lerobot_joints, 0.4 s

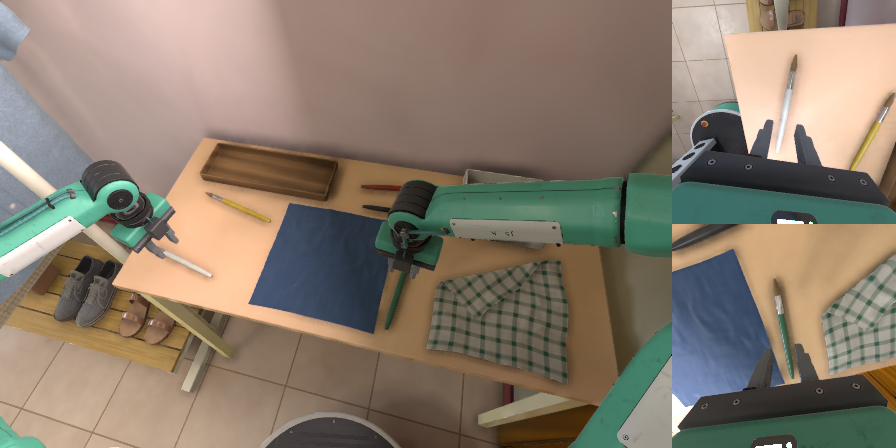R joints 129 33 -133 118 -68 61 -95, 498 -162 83, 1 0 -100, -31 -95 0, 32. L joints 94 64 -91 109 93 -92 111, 541 355 78, 0 0 -100, 91 -41 0, 32. Torso joints 483. Base. Camera 173 -84 751, 54 8 -84, 6 -100 -6
{"right_j1.pos": 128.8, "right_j2.pos": 32.8, "right_j3.pos": -132.6, "right_j4.pos": 117.8, "right_j5.pos": -67.9, "right_j6.pos": 60.6, "right_j7.pos": -95.0, "right_grip.pos": 29, "left_j1.pos": 94.0, "left_j2.pos": 64.2, "left_j3.pos": -91.1, "left_j4.pos": 109.1, "left_j5.pos": 92.6, "left_j6.pos": -91.7, "left_j7.pos": 110.6, "left_grip.pos": 29, "t1.pos": 483.2, "forward.pos": 0.0, "left.pos": 0.0, "turn_left.pos": 0.0}

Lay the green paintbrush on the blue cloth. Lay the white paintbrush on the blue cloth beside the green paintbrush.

{"right_j1.pos": 124.4, "right_j2.pos": 34.5, "right_j3.pos": -130.4, "right_j4.pos": 117.7, "right_j5.pos": -72.3, "right_j6.pos": 61.6, "right_j7.pos": -93.2, "right_grip.pos": 29, "left_j1.pos": 92.5, "left_j2.pos": 64.4, "left_j3.pos": -91.9, "left_j4.pos": 108.6, "left_j5.pos": 91.3, "left_j6.pos": -89.9, "left_j7.pos": 109.9, "left_grip.pos": 29, "t1.pos": 484.2, "forward.pos": 0.0, "left.pos": 0.1, "turn_left.pos": 0.0}
